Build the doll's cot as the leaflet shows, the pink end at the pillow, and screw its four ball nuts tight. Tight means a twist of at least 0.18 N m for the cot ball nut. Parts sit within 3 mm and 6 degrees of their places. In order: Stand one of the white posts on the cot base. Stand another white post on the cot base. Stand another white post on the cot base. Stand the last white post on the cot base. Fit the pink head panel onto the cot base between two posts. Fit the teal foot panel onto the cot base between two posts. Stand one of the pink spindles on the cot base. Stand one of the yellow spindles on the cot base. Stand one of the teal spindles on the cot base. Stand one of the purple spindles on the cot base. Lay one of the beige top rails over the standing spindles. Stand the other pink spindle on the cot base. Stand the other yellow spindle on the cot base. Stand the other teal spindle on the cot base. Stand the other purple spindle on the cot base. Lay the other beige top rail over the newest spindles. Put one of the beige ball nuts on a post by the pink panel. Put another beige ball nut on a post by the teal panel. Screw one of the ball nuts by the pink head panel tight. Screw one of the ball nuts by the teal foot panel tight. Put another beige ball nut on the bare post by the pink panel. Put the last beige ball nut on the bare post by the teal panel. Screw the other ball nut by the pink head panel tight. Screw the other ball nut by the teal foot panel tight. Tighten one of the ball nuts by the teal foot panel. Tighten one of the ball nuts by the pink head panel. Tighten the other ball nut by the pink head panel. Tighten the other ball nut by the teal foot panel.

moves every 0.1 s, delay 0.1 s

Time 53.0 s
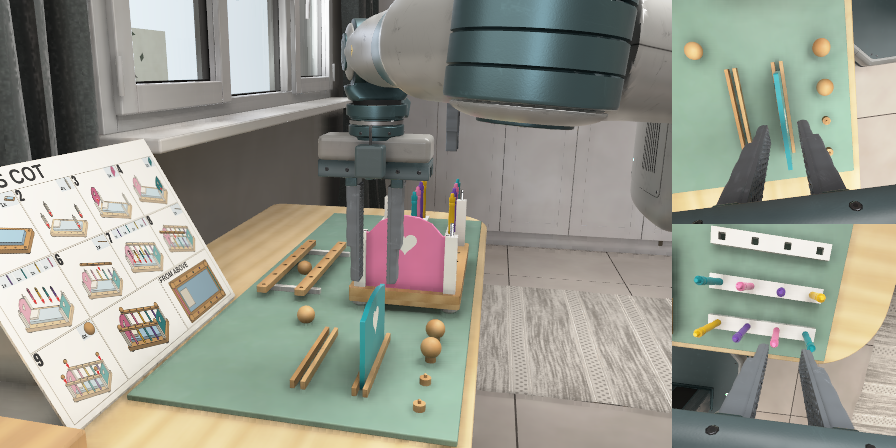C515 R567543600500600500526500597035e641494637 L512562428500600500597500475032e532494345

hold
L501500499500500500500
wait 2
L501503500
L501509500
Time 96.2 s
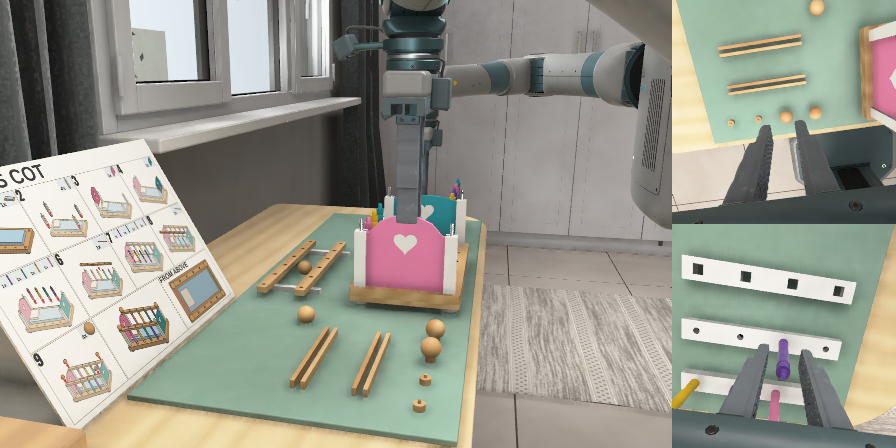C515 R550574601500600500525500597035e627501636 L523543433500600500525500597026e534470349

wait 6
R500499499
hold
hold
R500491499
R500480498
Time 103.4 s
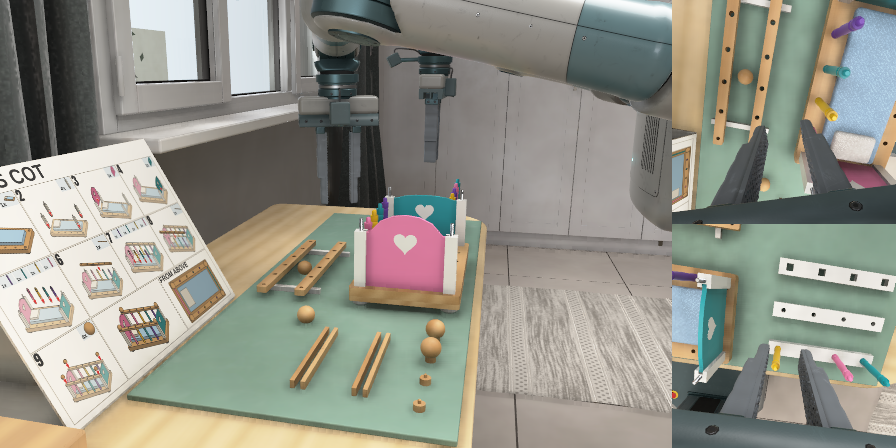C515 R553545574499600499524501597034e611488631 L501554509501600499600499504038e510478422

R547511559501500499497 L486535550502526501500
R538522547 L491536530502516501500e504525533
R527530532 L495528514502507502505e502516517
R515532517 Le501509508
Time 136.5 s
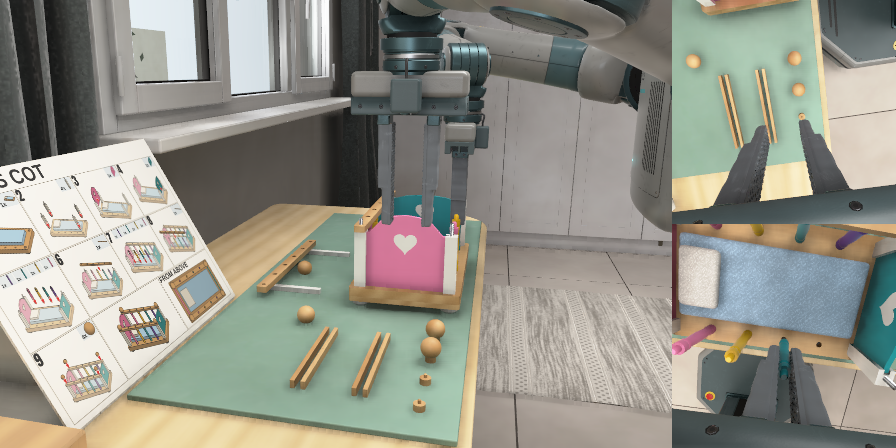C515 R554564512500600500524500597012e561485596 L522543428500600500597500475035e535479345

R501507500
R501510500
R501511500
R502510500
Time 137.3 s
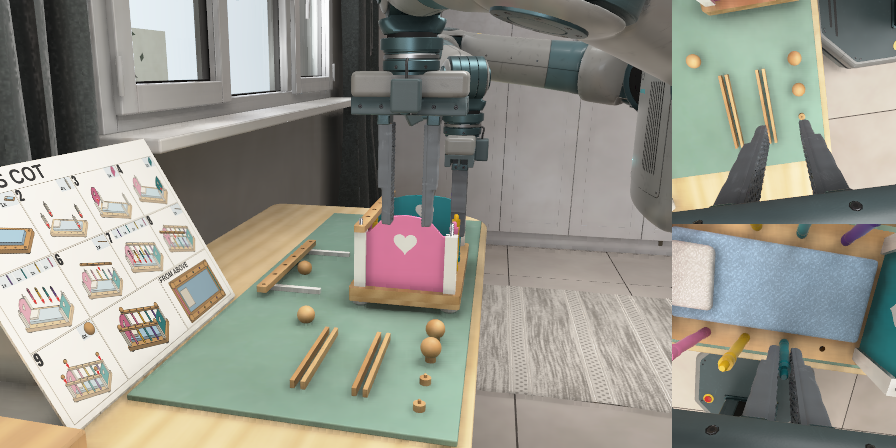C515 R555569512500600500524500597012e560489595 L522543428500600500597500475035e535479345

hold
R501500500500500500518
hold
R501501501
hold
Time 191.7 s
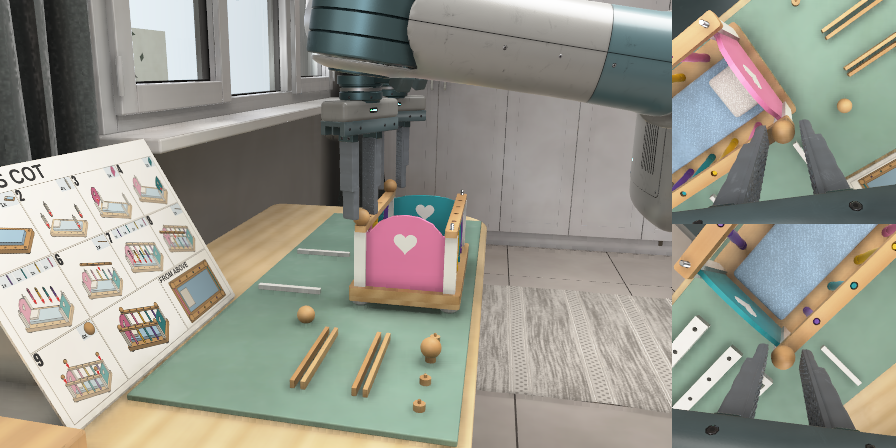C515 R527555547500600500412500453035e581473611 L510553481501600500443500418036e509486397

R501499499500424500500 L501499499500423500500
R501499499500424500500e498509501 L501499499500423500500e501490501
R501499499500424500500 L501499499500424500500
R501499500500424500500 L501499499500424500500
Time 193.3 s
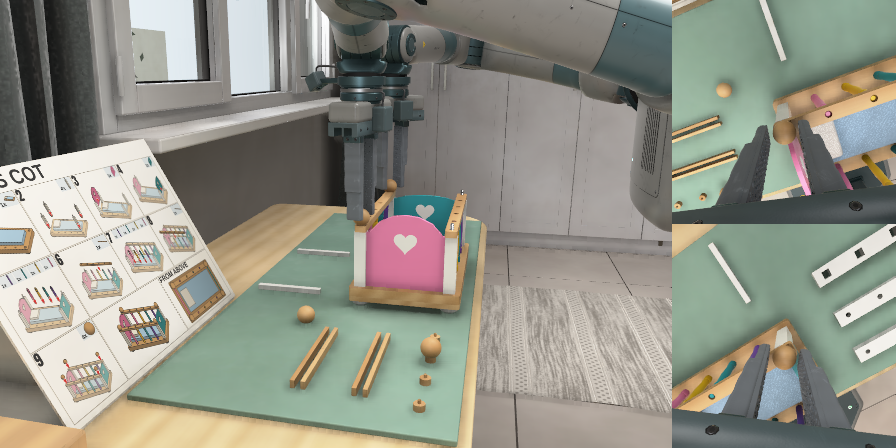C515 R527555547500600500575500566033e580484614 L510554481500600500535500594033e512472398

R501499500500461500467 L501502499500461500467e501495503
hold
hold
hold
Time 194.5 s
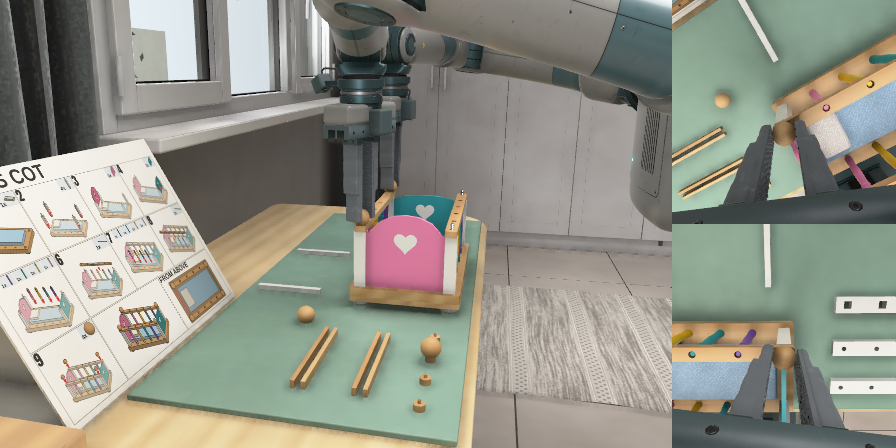C515 R527555547500600499539501592025e580487614 L510555481500600500567500575025e512474398

L501499499500577501500e497512500
L501499499500577500500
L501499499500577500500
R501499499500514500500e498497498 L501499499500576500500e498512500
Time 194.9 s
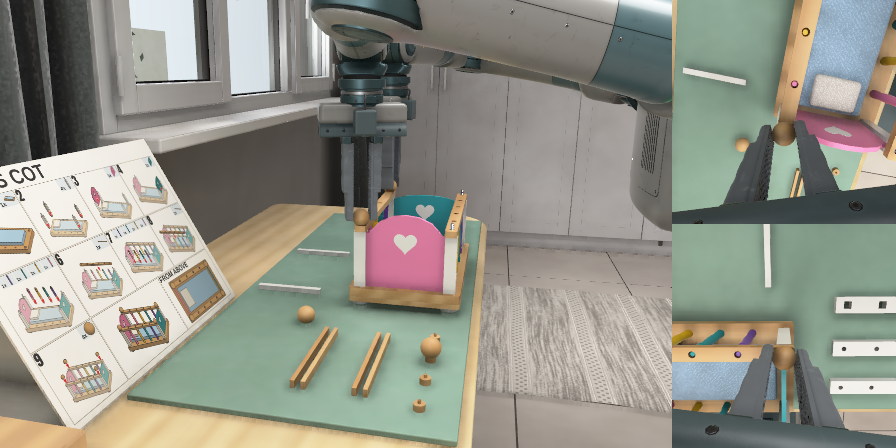C515 R527555547500600500539501592025e580486614 L510555481500600500600500499025e511478397

R501499499500537500500 L501499499500576500500
R501499499500557500500 L501499499500577500500e498510500
R501499499500569500500 L501499499500577500500
R501499499500574500500e499491497 L501499499500577500500
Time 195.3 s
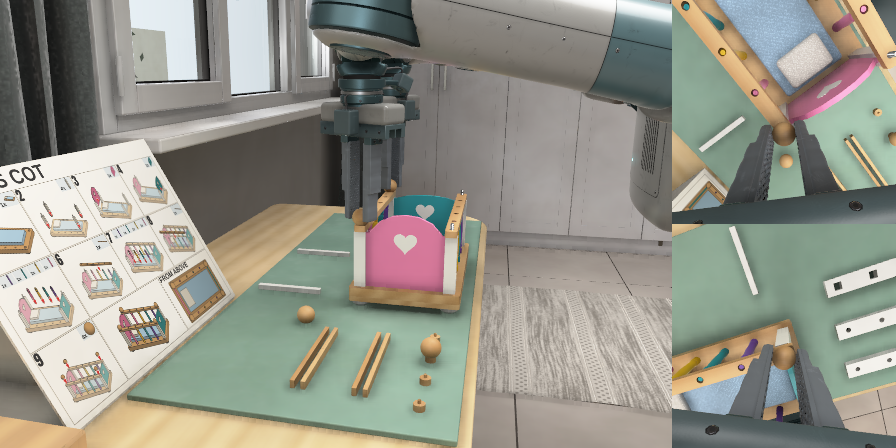C515 R527555547500600500572500569025e580485614 L510555482500600500565500424025e510481397

R500499499500576500500 L500499499500577500500
R500499499500576500500 L500499499500577500500e498510501
R501499499500576500500 L501499499500577500500
R501499499500576500500 L501499499500577501500e499506500
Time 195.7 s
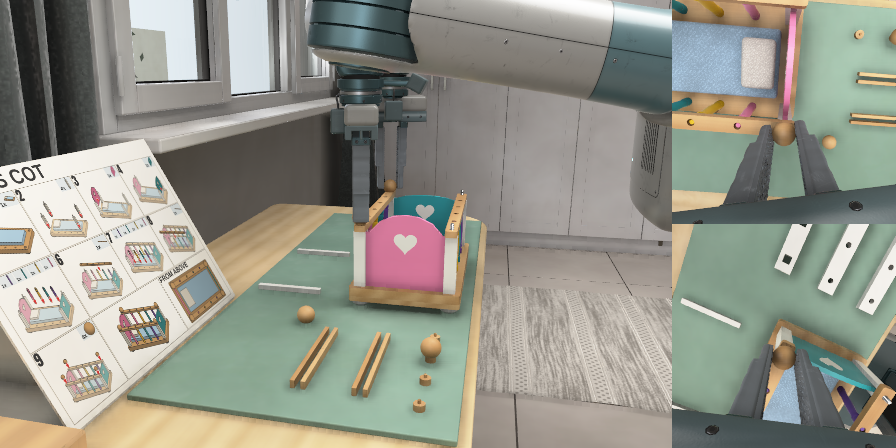C515 R527555547500600500600500493025e580482613 L510555482500600500487500401025e509485397

R501499499501576500500 L501499499501578500500
R501499499501576500500e499492497 L501499499501578500500
R500499499500576500500 L501499499500577500500
R500499499500577500500 L501499499500563500500
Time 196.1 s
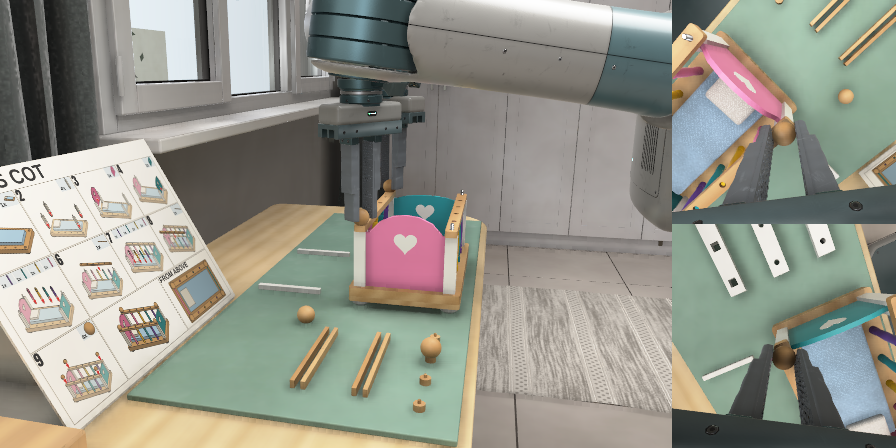C515 R527555547500600500561500421025e580480613 L510555481500600500417500444026e509487396

R501499499500577500500e500492498 L501499499500540500500
R501499499501576500500
R501499499501576500500
R501499499501577500500e499489496
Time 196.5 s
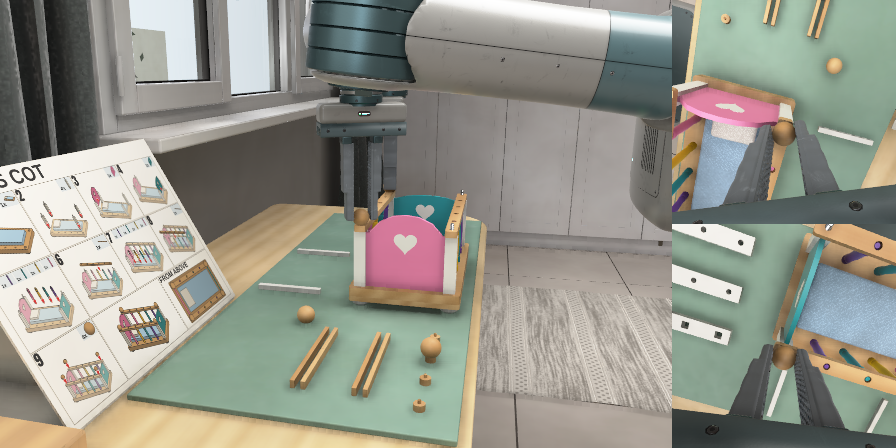C515 R527555547501600500482500402025e580477612 L510555481501600500401500485025e509489397

R501499499500577500500
R501499499500577501500
R501499499500577500500e500489496
R501499500500577500500
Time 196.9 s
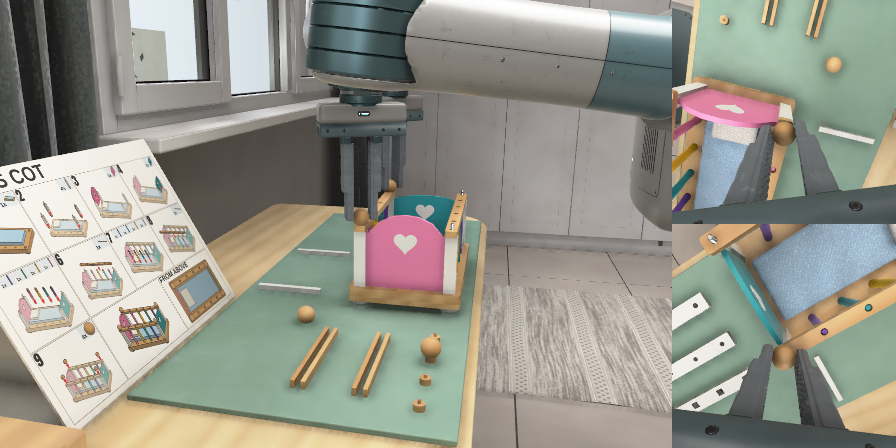C515 R527555547500600500415500448026e581474612 L510555481501600500401501486025e509489397

R501499500500577500500
R501499500501563500500
R501499499501540500500
hold
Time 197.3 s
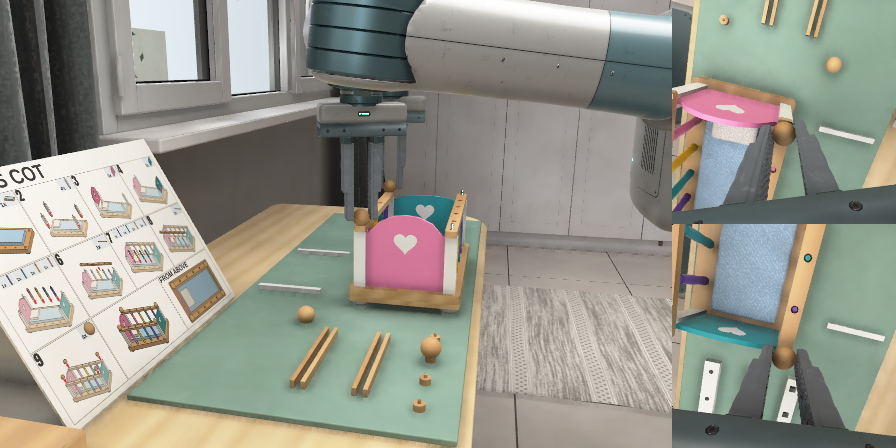C515 R527555547500600500402500522026e581471611 L510555481500600500401500486025e509490397

hold
hold
hold
R501498500500501500515 L500499499500501500515
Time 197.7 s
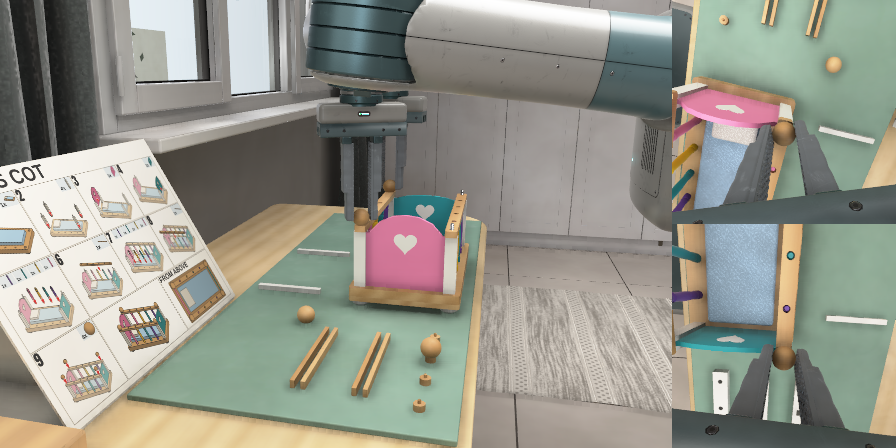C515 R527555547500600500405500532025e581470610 L510555481501600500401500486025e509490397

R501498500500501500506 L500499499500501500506
hold
R501493499 L501494500
R501484499 L501486500
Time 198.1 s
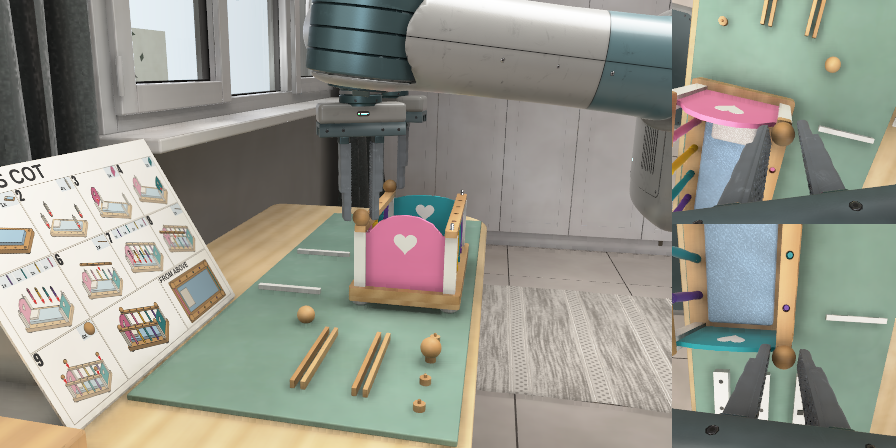C515 R527555547500600500406500533031e581470610 L510555481501600500401501487031e509490397

R500467497 L502471498e503481498
R498449493e503475491 L503457495500500501505
R493446483500488500500e495474484 L506455488500490501500
R488455470500470500504e482481476 L509465481500475500500
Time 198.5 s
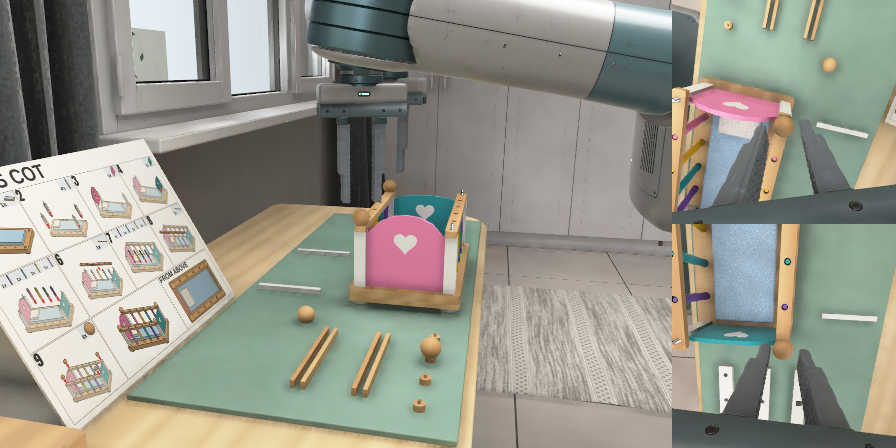C515 R527544546500600500405500533031e582466610 L510546481500600500401500486036e510485396

R482474457500452499500e467493468 L511484473500459500500
R476490445500439499503 L513500467500446499500
R472501437500433500500 L515512462500439499500
R471506433500430500500 L518518458500435500505
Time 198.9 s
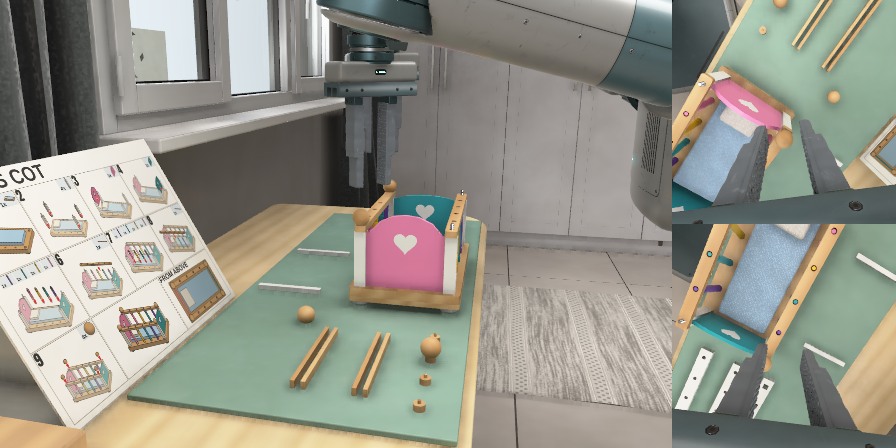C515 R520536533501600500402501481038e575461601 L514541472500600500417500444036e512478389

R471507431500429501500 L520521456500434500500e513505458
R471508431499429501505 L520522455500433500500e515505458
R471508431499429500500 L520523456500433499500e517505456
R470508432499429500500 L520523456500433499505
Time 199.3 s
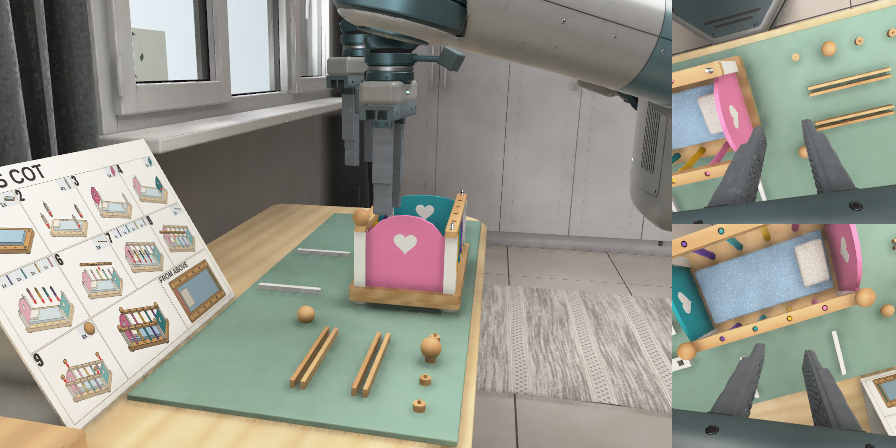C515 R511538511501600501444501417043e559466584 L519547458500600500475500403041e516479375

R470509431499429501500 L520523456500433499500
R471508432499429501505 L519523456500433500503
R471509432499429501500 L519524458500433500500
R471509433499429501500 L518527461499433499500e520513463
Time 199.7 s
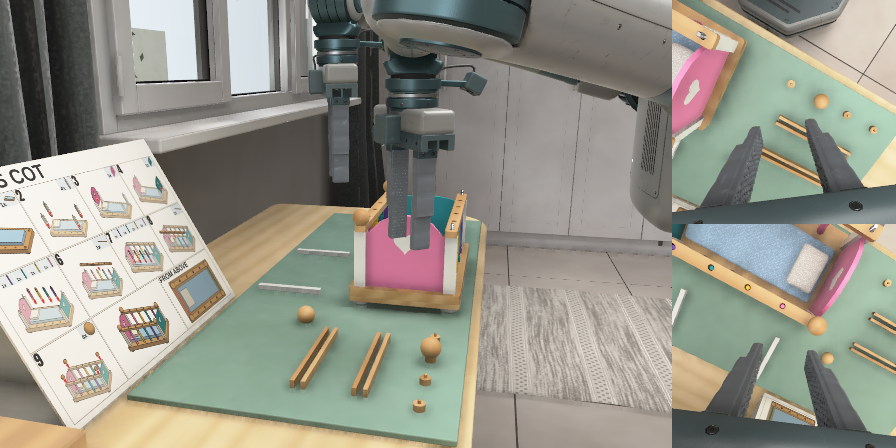C515 R501541489501600500519500402048e546474563 L525555444500600501548501412049e523482361

R472514437499431501500 L516532466499441499500
R476521445499436501500 L514540472499454499500
R481535458499450501500 L511542480500471500500
R487550472499470502505 L507537488500485500500
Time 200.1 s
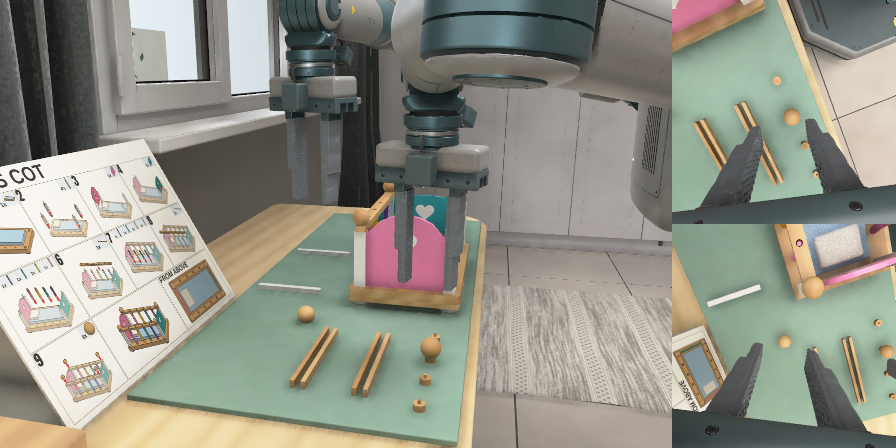C515 R492546469501600500581499441048e540481541 L530567433500600500590500456049e529487350

R493562484500486502500 L504526494
R497568494500495502497 L502514498
R500563498
R501550500
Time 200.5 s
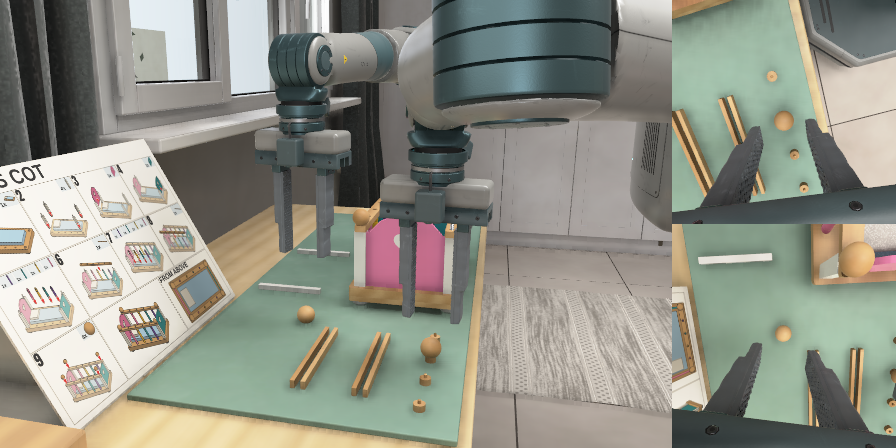C515 R489566463500600501590500457050e537492533 L531575431500600500593500464049e530493348

R501533500
R501517501
hold
hold
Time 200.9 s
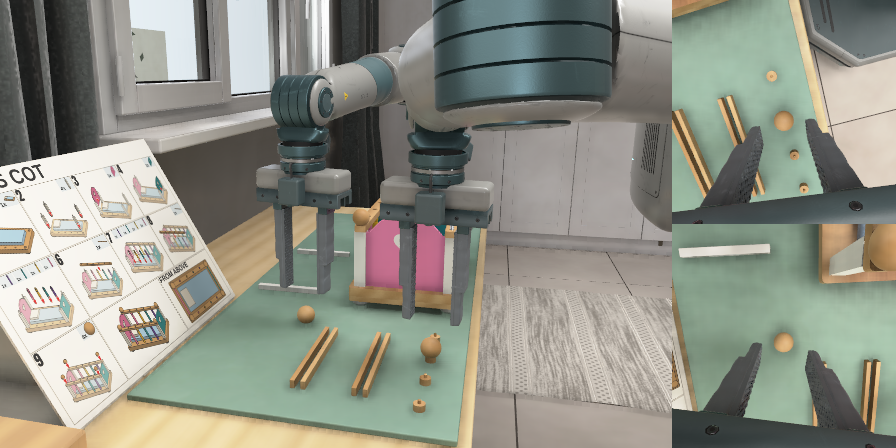C515 R489577463500600500590500457050e537500533 L531575431500600500593500464049e530494347

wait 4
R501499502 L501499502
hold
hold
hold
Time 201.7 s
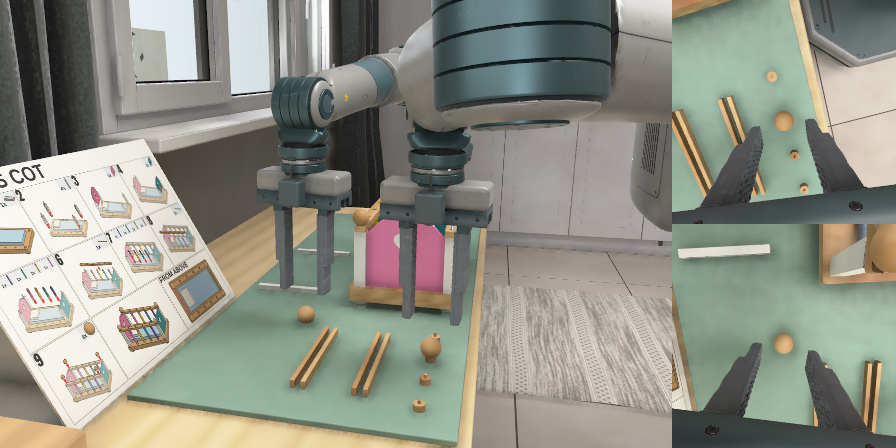C515 R489577463500600500590501457050e537500533 L531575431500600500593500464049e530494348

hold
R502510501 L502509501
R502521502 L502520501
R502530502 L502529501
R501531502 L501531500
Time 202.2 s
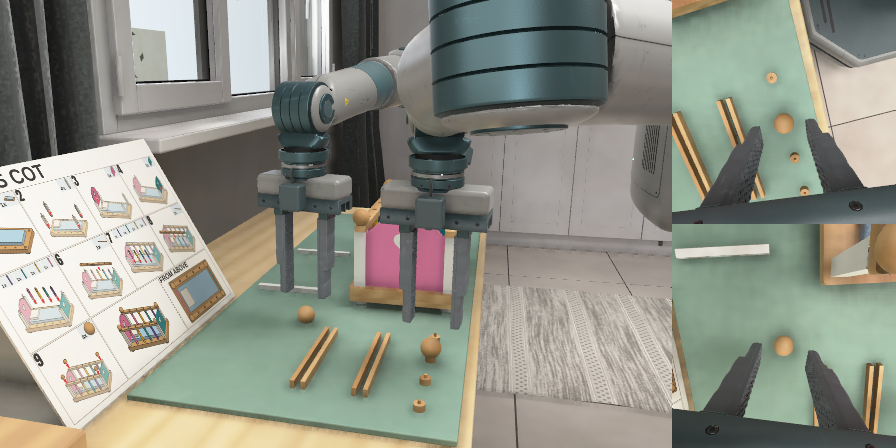C515 R490580463500600500590500457050e537502533 L531578431500600500593500464049e529495348

R502523502 L501523500
hold
R501504501
hold
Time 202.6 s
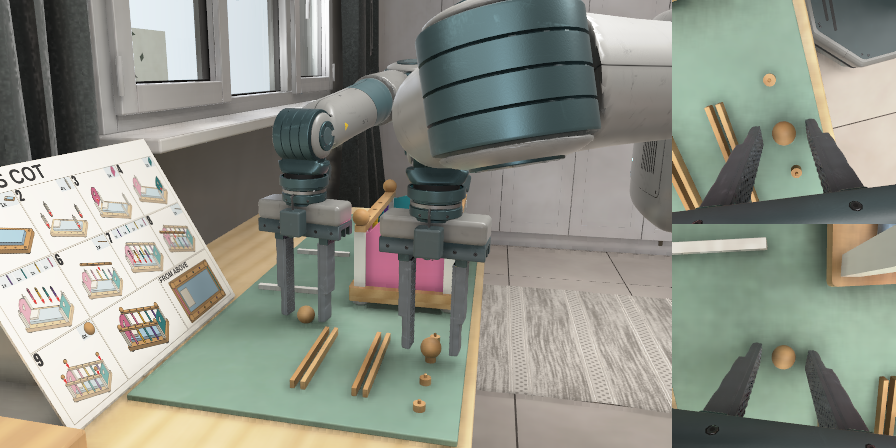C515 R490588464500600500590500457050e537507533 L531586431500600500593500464049e529500349

hold
R501499501500500500460 L501499500500500500460
R501499501500500500460 L501499500500500500460
R501499501500500500460 L501499501500500500462
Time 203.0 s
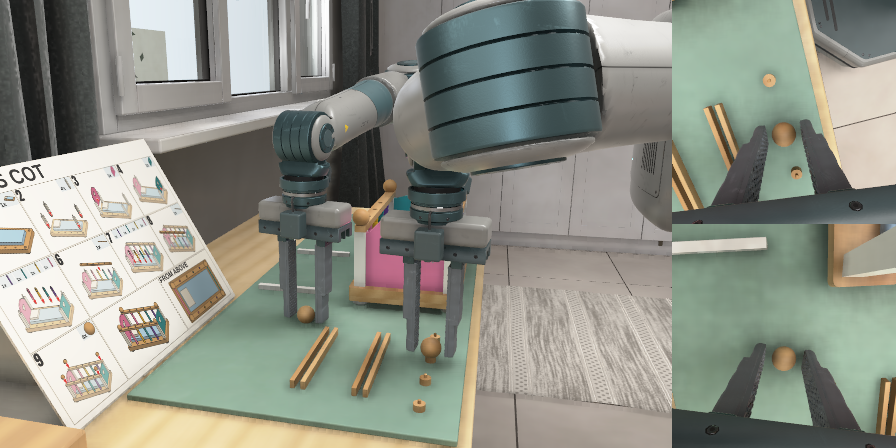C515 R489588464500600500590500457027e537507533 L531586431500600500593500464026e529500349

R501499501500500500490 L501499501
R501499500500500500490
R501499500500500500490
hold
hold
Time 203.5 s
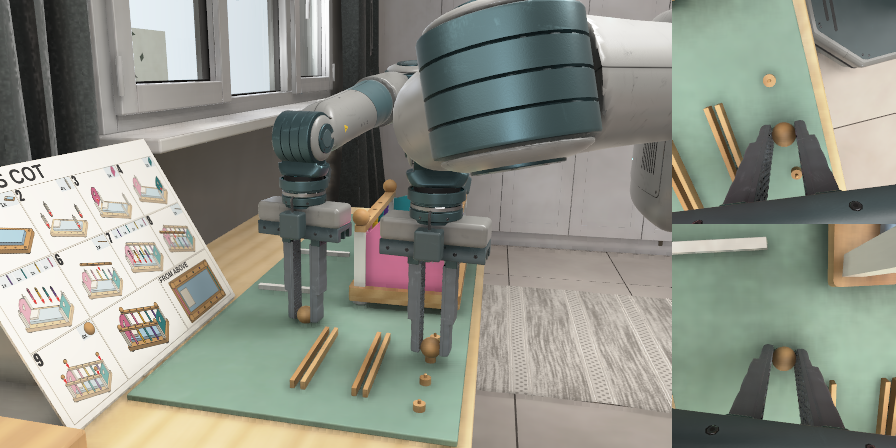C515 R489588464500600500590500457025e537507533 L531586431500600500593500464025e529501349

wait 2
R502490501
R501478501
R501457501
R501438500
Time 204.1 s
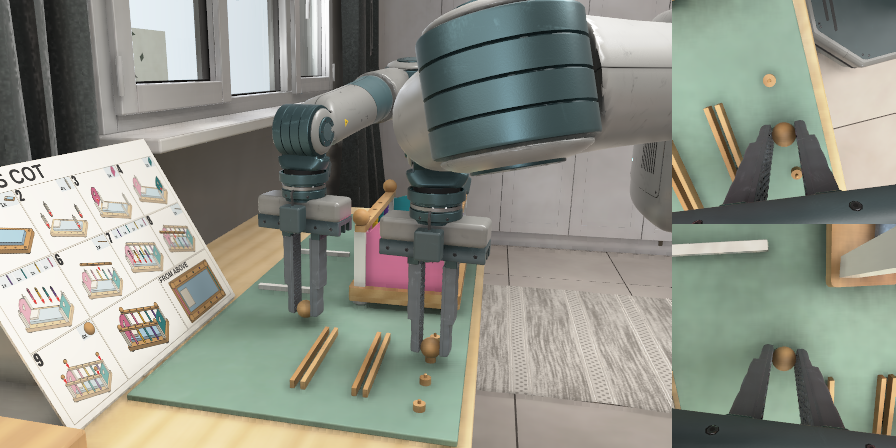C515 R489585464500600501590500457025e537506533 L531586431500600500593500464025e529501349

R502423501
R504418503500498500500 L501497500
R512424511500489499500 L501489500e501492499
R523436522500477499500 L501478502500499500500e501485499
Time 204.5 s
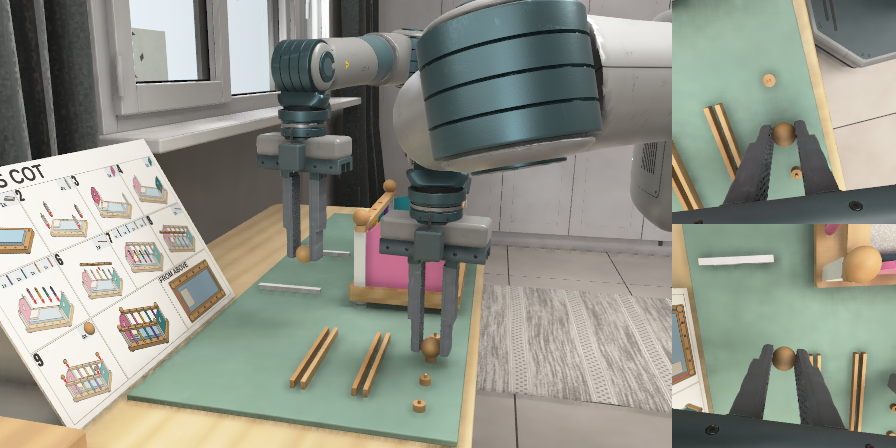C515 R490562464499600500591501458025e537493535 L531586431500600500593500464025e529500349

R535455535500460499500e509474545 L503461507500495500500
R545471547500446499500e512485560 L505449514499488500500
R552482553500437499500e515492567 L507448520499471500500
R555489556500434499500 L509456524499454500500
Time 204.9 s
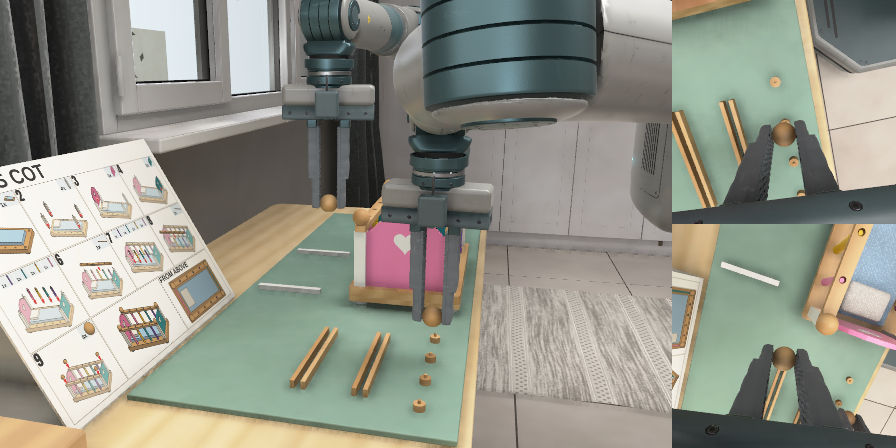C515 R500547475499600500600501501025e540483548 L532574434500600501596500471025e529494349

R556492557500434499500 L511464528500442500500
R556493556501435499500 L512470531500437500500
R555493555501435499500 L512473534500436499500e483475538
R555493555501436499500 L512474536500435499500
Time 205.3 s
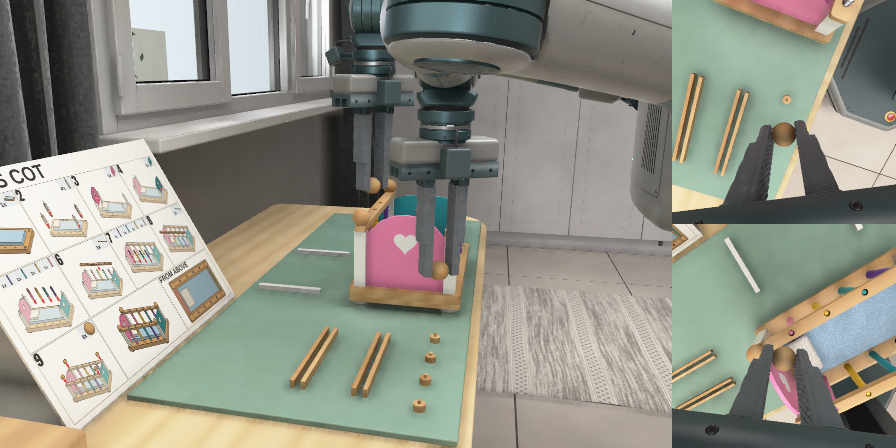C515 R517544493499600499574501567025e547483570 L535563442499600500595501532025e524485358

R555494556501435499500 L513474537500434499500
R556494556501435499500 L513473537500433500500
R556494557501434499500e539510556 L514473537500432500500e491468542
R556493557501433499500 L514473538500432500500e494465542
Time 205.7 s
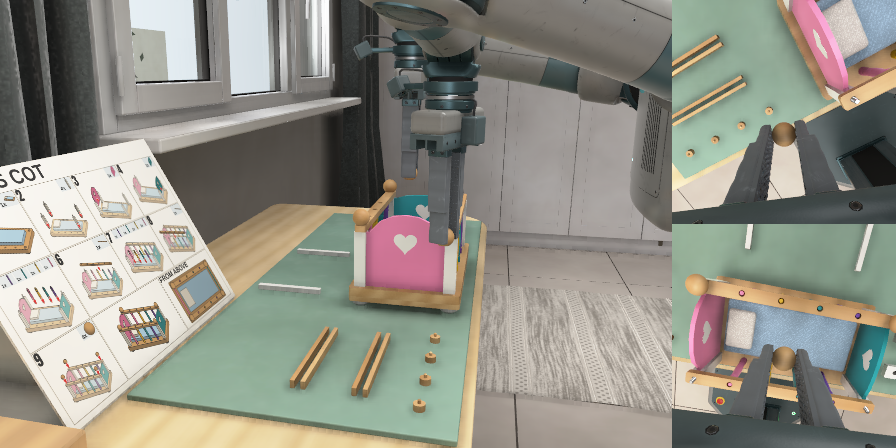C515 R534542510499600499512501599025e556486589 L538554454500600499549501587025e519476371

R557493557501433499500 L514473538501431500500e498463542
R557494557501433499500 L514474538500430500500e501462542
R553500552501437499500 L513478535501434500500e503467538
R543512542501449499500 L511489529500446500500e502476534
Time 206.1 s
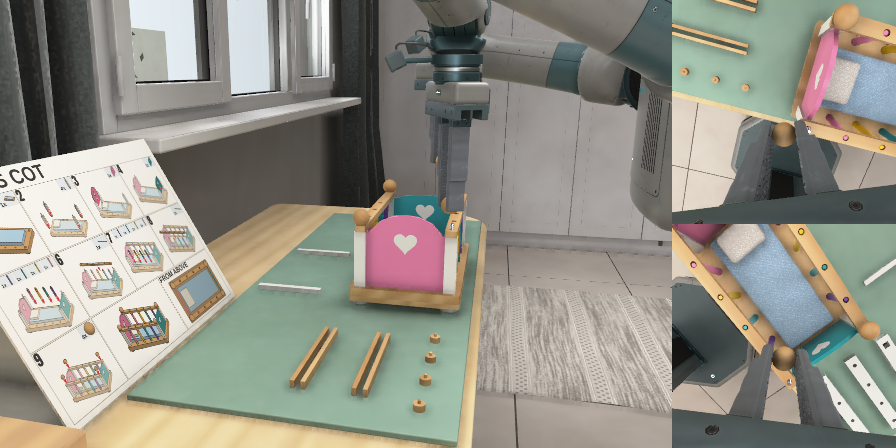C515 R551540529499600499442500582025e571489607 L542546466500600499475501597025e518464386

R531523530501464499500 L508502521501461500500e500488526
R518529517501479499500 L504515511501477500500
R509526507 L502520505
R504517501
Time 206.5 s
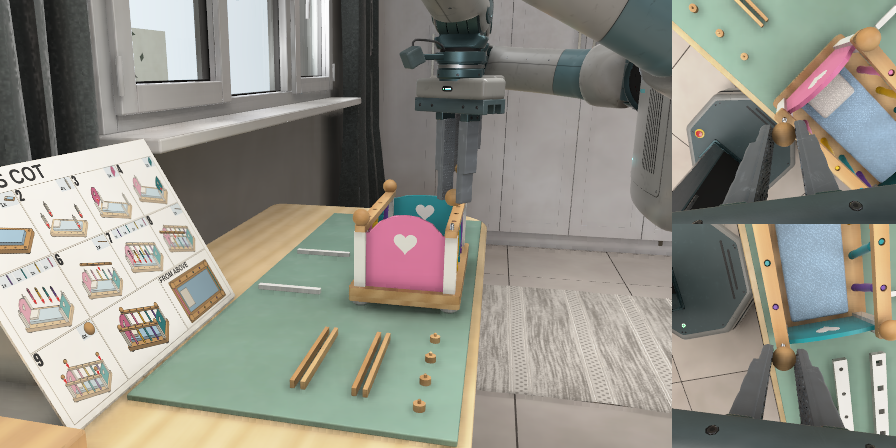C515 R561547538500600499415500553025e583496618 L544547473500600500437500578025e518458395

L501508500
L501502499500500500500
hold
hold
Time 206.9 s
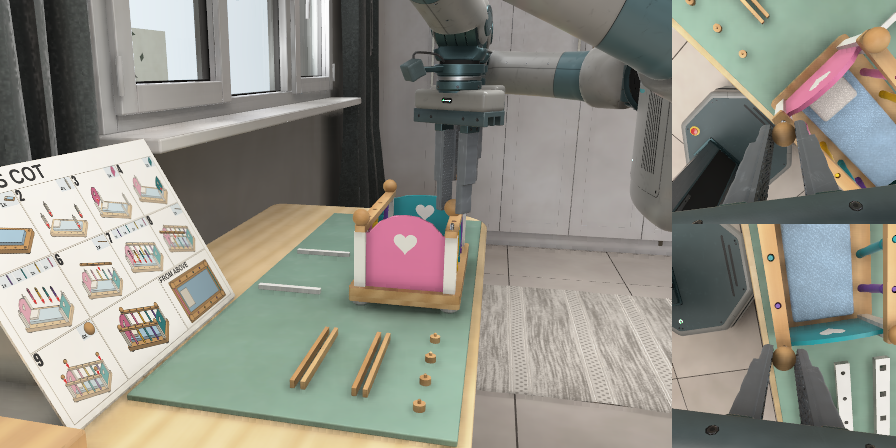C515 R561550538500600500414500552025e584499618 L544550473500600500436500577025e517460397

hold
hold
hold
R500500498 L501499498
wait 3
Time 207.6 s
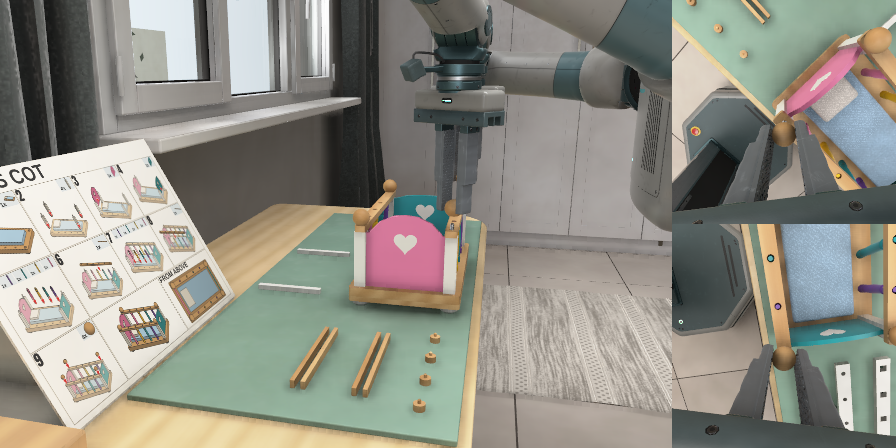C515 R561550538500600500414500552025e583499618 L544550473500600500436500577025e517460396

L501500499
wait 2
R501502499 L500503499
R501505500 L499506499
R501508500 L499508499
R501508500 L500509499
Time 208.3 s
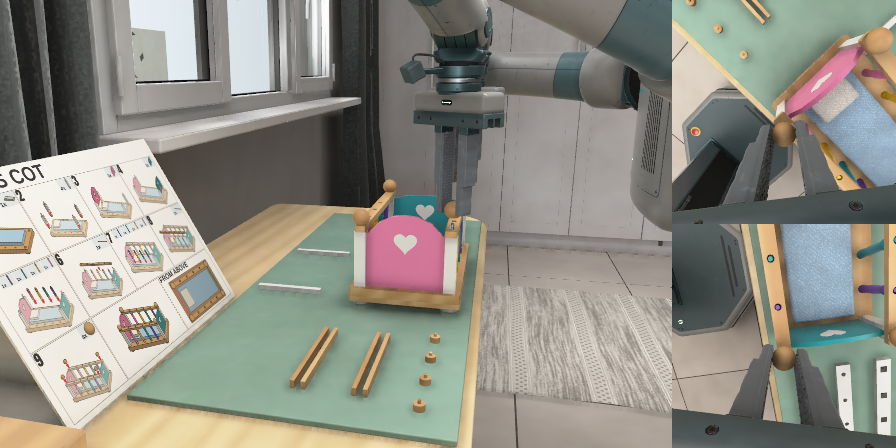C515 R561551538500600500414500552025e583500618 L544551473500600500436500577025e517460396

R501508499 L500508499
R501507499 L501508499
R501505499 L501505500
hold
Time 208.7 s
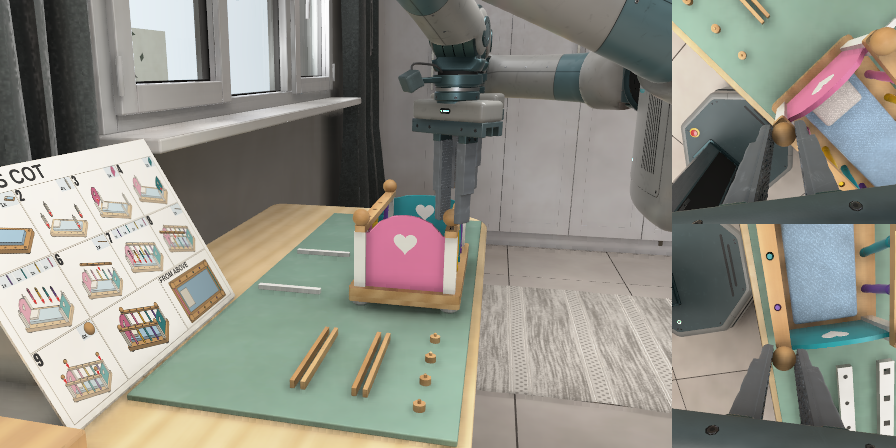C515 R561554538500600500414500552025e583502618 L544554473500600500436500577025e516462397

hold
hold
R500500499500524500500 L500501499500524500500
R500500499500549500500e500496501 L500501499500548500500
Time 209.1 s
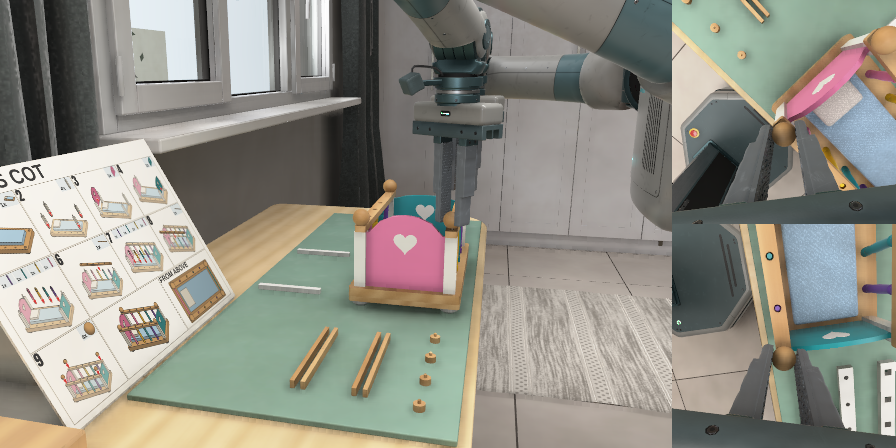C515 R561554538500600500414500552025e584502618 L544554473500600500436500577025e516463397

R500500499500567500500 L500501500500567500500
R500500499500575500500e502492501 L500501500500574500500e495514500
R501500500500577500500 L501501500500577500500
R501500500500578500500 L501501500500578500500
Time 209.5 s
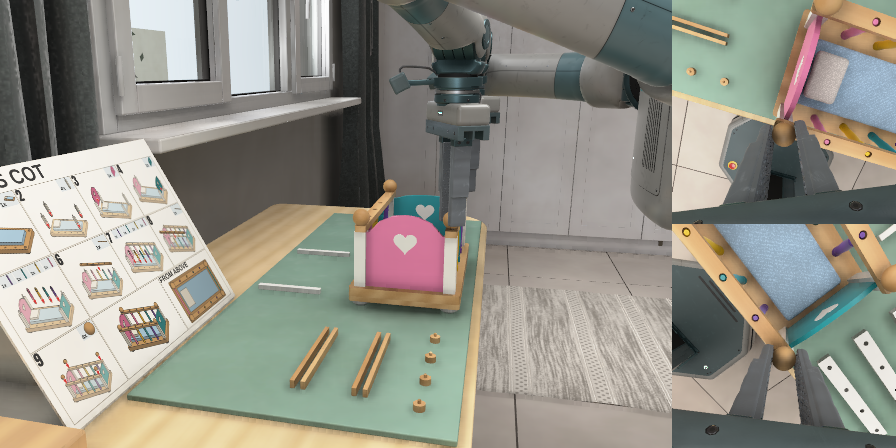C515 R561554538500600500459500591025e584501618 L544554473500600499491501600025e514466397

R501500500500578500500e503491502 L501501499501578500500
R501500500500578500500 L500501499501578500500
R501500500500578500500 L500501499500579500500
R501500499500578500500 L501501499500579501500e495516500
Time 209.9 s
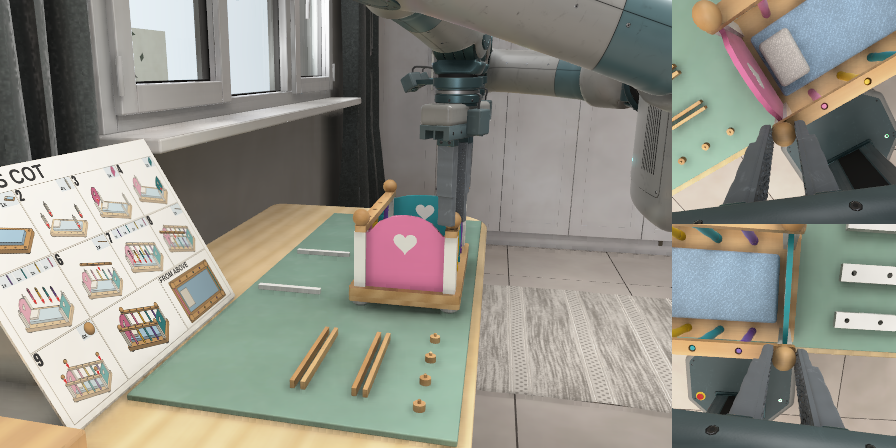C515 R561555538500600500543500590025e584498619 L544554473500600500569500573025e513471396

R501501499500577500500 L501501500500578501500
R501501499500577500500 L501501499500576501500
R501501499500577500500e501493500 L500501499500576500500
R501501500500577500500 L500501499500577500500
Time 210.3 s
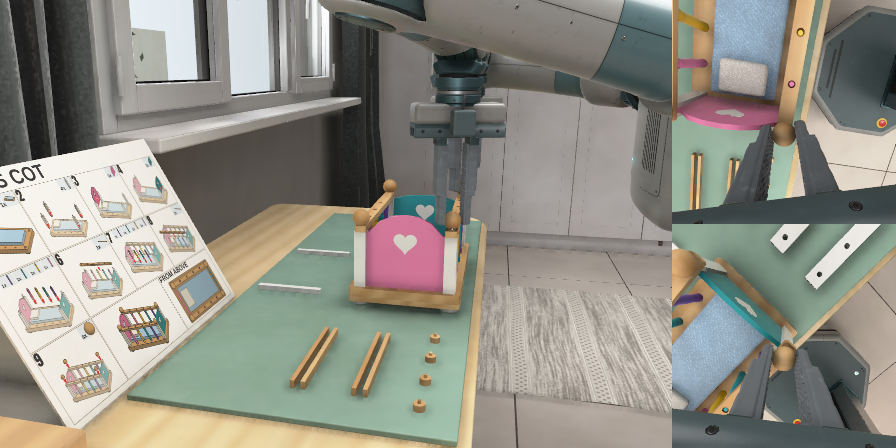C515 R561555538500600500596500526025e585495619 L544554473500600500600500495025e511476396

R501501500500578500500 L500501499500578500500e497514498
R501501500500578500500 L500501499500578501500
R501501499500578500500e502491501 L501501499500578501500
R501501499500578500500 L501501499500579500500
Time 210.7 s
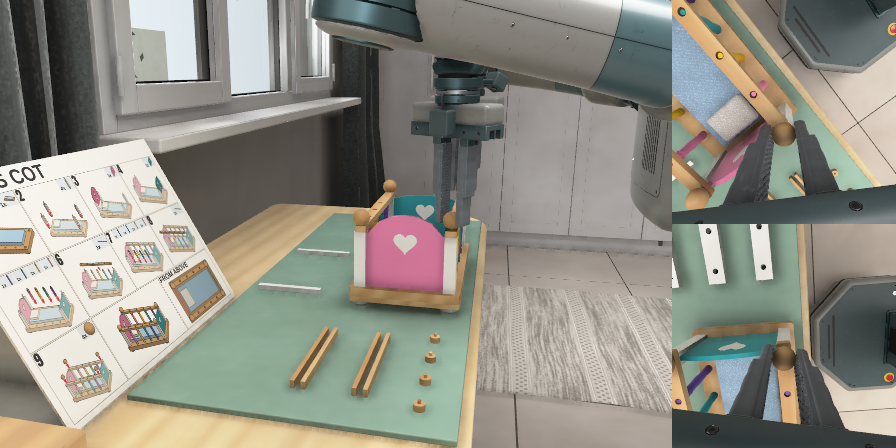C515 R561555538500600500583500444025e585493619 L544554473500600500563500422025e511480396

R501501499500578500500 L500501499500579500500
R501501499500579500500 L500501499500579500500e498513500
R501501499500579500500 L500501499500578500500
R501501499500579500500e502491500 L500501499500578500500
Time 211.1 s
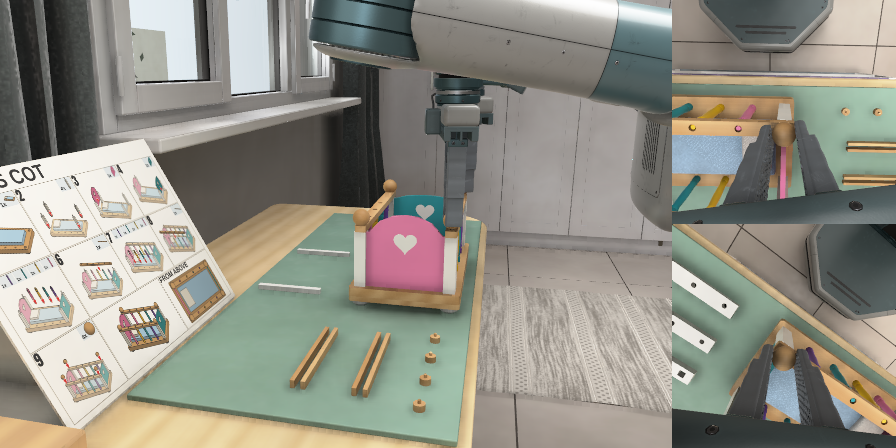C515 R561555538500600500511500401025e586490619 L544555473500600500481500402025e510485396

R501501499500578500500 L500501499500579500500
R501501499500578500500 L500501499500579500500
R501501499500578500500 L500501499500579500500
R501501499500576500500e502493500 L500501499500576500500e498512500
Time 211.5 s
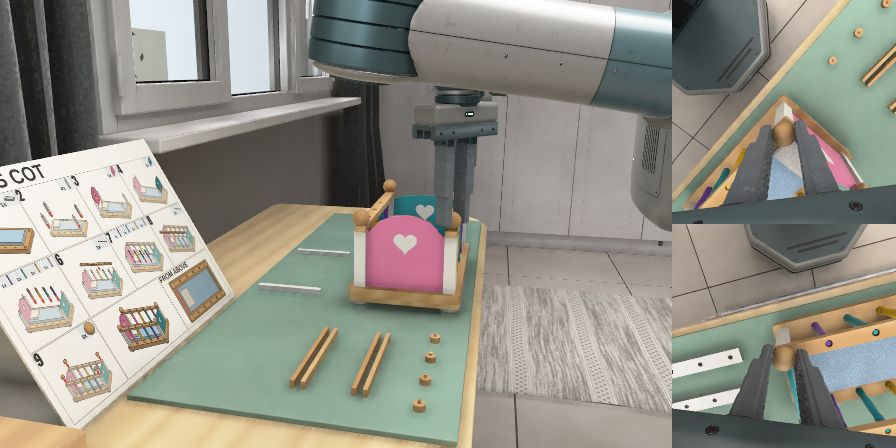C515 R561555538500600500432500427025e586487619 L544555473500600500413500450025e509488396

R501501499500557500500 L500501499500557500500
R501501499500533500500
L500501499500515500500
R501501500500505500500
